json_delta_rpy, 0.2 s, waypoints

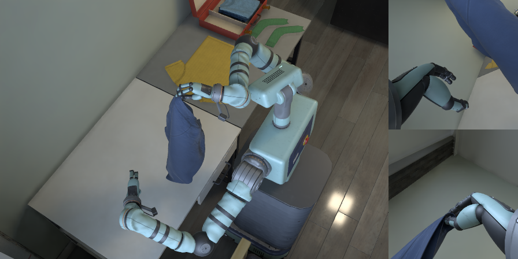R 341 213 837, 80 38 -47, 43 20 88, 0, tips 15 33 104, 18 45 106, 4 40 102. L 414 465 507, 37 -44 -82, -53 63 -57, 53, tips 13 -7 105, 18 -72 105, 3 -72 105. Base. Camera -186 842 1955, 31 -41 -86, -85 -53 -6

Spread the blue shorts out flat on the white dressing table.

{"right": {"position": {"x": -0.3, "y": -0.2, "z": 0.5}, "rotation": {"roll": 0.1, "pitch": 0.0, "yaw": 0.0}, "thumb": {"thumb_x": 2.6, "thumb_y": 31.9, "thumb_z": -18.0}, "index": {"index_x": -2.6, "index_y": -25.1, "index_z": -13.2}, "middle": {"middle_x": 0.1, "middle_y": -4.9, "middle_z": -2.8}}, "left": {"thumb": {"thumb_x": 0.1, "thumb_y": 0.3, "thumb_z": 0.0}, "index": {"index_x": 0.0, "index_y": -0.4, "index_z": 0.0}, "middle": {"middle_x": -0.2, "middle_y": -0.4, "middle_z": 0.0}}, "base": {"forward": 0.2, "left": 0.1, "turn_left": 0.0}}
